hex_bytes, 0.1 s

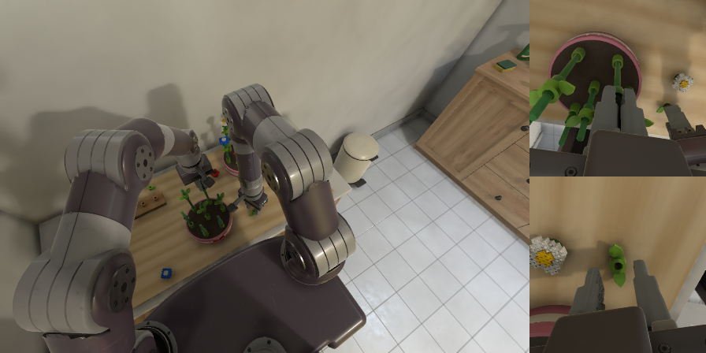R -41 828 369, 0 100 0, 81 0 -59, 32. L -210 692 391, 0 100 0, 86 0 51, 7. Base. Camera 882, 0 85 52, 100 0 0

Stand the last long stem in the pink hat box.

800800800800800800A908057FD8038057F9800CA3800800800
